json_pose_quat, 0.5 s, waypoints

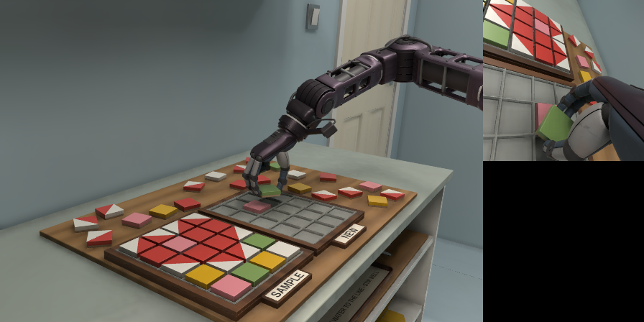R 518 -74 64, 1 -1 -100, 73 68 0, 36, tips 13 14 104, 20 63 105, 6 63 105, -8 34 48, -18 35 44. Base. Camera 238 734 360, 37 -89 -27, -92 -40 4
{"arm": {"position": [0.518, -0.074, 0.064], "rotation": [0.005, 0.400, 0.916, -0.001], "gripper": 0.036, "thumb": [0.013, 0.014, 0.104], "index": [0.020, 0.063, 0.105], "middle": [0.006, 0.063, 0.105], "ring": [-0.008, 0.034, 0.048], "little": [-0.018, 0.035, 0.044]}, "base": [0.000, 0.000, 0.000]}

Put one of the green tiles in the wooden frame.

{"arm": {"position": [0.434, -0.038, 0.062], "rotation": [0.003, 0.206, 0.978, -0.002], "gripper": 0.021, "thumb": [0.014, 0.026, 0.102], "index": [0.020, 0.057, 0.104], "middle": [0.005, 0.057, 0.104], "ring": [-0.008, 0.035, 0.047], "little": [-0.018, 0.035, 0.043]}}
